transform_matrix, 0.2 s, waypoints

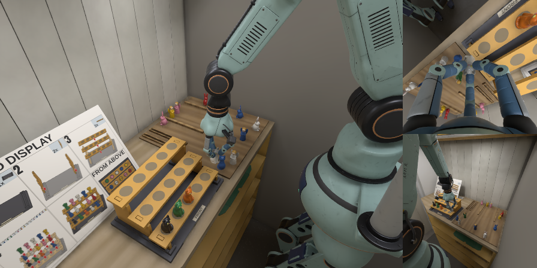R 359 142 143, 0 -1 -100, 92 39 0, 15, tips 0 -15 146, 12 7 146, -14 9 146. Base. Camera 118 630 643, 40 -67 -62, -86 -51 0
matrix: -0.387 0.922 0.001 0.359 0.922 0.387 -0.008 0.142 -0.008 -0.002 -1.000 0.143; gripper: 0.015; thumb: 0.000 -0.015 0.146; index: 0.012 0.007 0.146; middle: -0.014 0.009 0.146
base: 0.000 0.000 0.000

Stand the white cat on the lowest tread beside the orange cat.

matrix: -0.595 0.804 0.000 0.363 0.804 0.595 0.001 0.187 0.001 0.001 -1.000 0.128; gripper: 0.000; thumb: 0.000 -0.005 0.141; index: 0.001 0.001 0.140; middle: -0.001 0.000 0.139
